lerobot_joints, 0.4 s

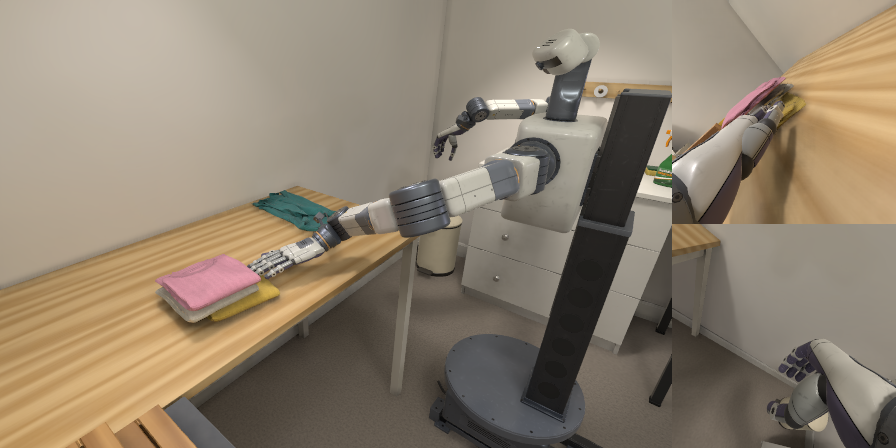R joints 128 79 -122 128 -112 69 -122, 479 -329 914, 0 0 -100, 100 -9 0, 44, tips 15 17 124, 21 76 126, 4 77 125, -12 77 122, -28 78 109. L joints 86 75 -114 102 21 -79 115, 519 582 758, 17 36 -92, -39 -83 -39, 30, tips 55 -104 74, 27 -143 97, 4 -154 102, -17 -145 97, -40 -123 85. Torso joints 560. Base. Camera -100 1161 1315, 55 -72 -42, -79 -61 1
{"right_j1.pos": 128.1, "right_j2.pos": 78.9, "right_j3.pos": -121.5, "right_j4.pos": 127.9, "right_j5.pos": -111.6, "right_j6.pos": 68.8, "right_j7.pos": -122.0, "right_grip.pos": 46, "right_thumb_x.pos": 15.1, "right_thumb_y.pos": 17.2, "right_thumb_z.pos": 124.3, "right_index_x.pos": 20.8, "right_index_y.pos": 76.0, "right_index_z.pos": 125.6, "right_middle_x.pos": 3.9, "right_middle_y.pos": 76.6, "right_middle_z.pos": 125.3, "right_ring_x.pos": -12.3, "right_ring_y.pos": 76.9, "right_ring_z.pos": 121.5, "right_little_x.pos": -27.9, "right_little_y.pos": 78.3, "right_little_z.pos": 109.3, "left_j1.pos": 86.1, "left_j2.pos": 75.4, "left_j3.pos": -114.4, "left_j4.pos": 101.7, "left_j5.pos": 20.8, "left_j6.pos": -79.3, "left_j7.pos": 115.5, "left_grip.pos": 31, "left_thumb_x.pos": 55.3, "left_thumb_y.pos": -103.8, "left_thumb_z.pos": 74.0, "left_index_x.pos": 26.7, "left_index_y.pos": -143.3, "left_index_z.pos": 97.3, "left_middle_x.pos": 4.1, "left_middle_y.pos": -153.9, "left_middle_z.pos": 102.0, "left_ring_x.pos": -17.3, "left_ring_y.pos": -144.8, "left_ring_z.pos": 97.3, "left_little_x.pos": -39.7, "left_little_y.pos": -123.1, "left_little_z.pos": 85.0, "t1.pos": 560.2, "forward.pos": 0.0, "left.pos": 0.0, "turn_left.pos": 0.0}

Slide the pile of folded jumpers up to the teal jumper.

{"right_j1.pos": 128.1, "right_j2.pos": 78.8, "right_j3.pos": -121.5, "right_j4.pos": 127.9, "right_j5.pos": -111.6, "right_j6.pos": 68.8, "right_j7.pos": -122.0, "right_grip.pos": 46, "right_thumb_x.pos": 15.2, "right_thumb_y.pos": 17.0, "right_thumb_z.pos": 124.3, "right_index_x.pos": 20.7, "right_index_y.pos": 76.0, "right_index_z.pos": 125.6, "right_middle_x.pos": 3.9, "right_middle_y.pos": 76.6, "right_middle_z.pos": 125.3, "right_ring_x.pos": -12.2, "right_ring_y.pos": 76.9, "right_ring_z.pos": 121.5, "right_little_x.pos": -27.9, "right_little_y.pos": 78.5, "right_little_z.pos": 109.3, "left_j1.pos": 85.5, "left_j2.pos": 73.8, "left_j3.pos": -113.9, "left_j4.pos": 100.8, "left_j5.pos": 22.1, "left_j6.pos": -81.5, "left_j7.pos": 116.9, "left_grip.pos": 31, "left_thumb_x.pos": 54.7, "left_thumb_y.pos": -104.2, "left_thumb_z.pos": 74.1, "left_index_x.pos": 26.6, "left_index_y.pos": -143.8, "left_index_z.pos": 96.6, "left_middle_x.pos": 3.8, "left_middle_y.pos": -153.5, "left_middle_z.pos": 102.1, "left_ring_x.pos": -17.3, "left_ring_y.pos": -144.8, "left_ring_z.pos": 97.2, "left_little_x.pos": -40.3, "left_little_y.pos": -122.8, "left_little_z.pos": 85.4, "t1.pos": 560.2, "forward.pos": 0.0, "left.pos": 0.0, "turn_left.pos": 0.0}
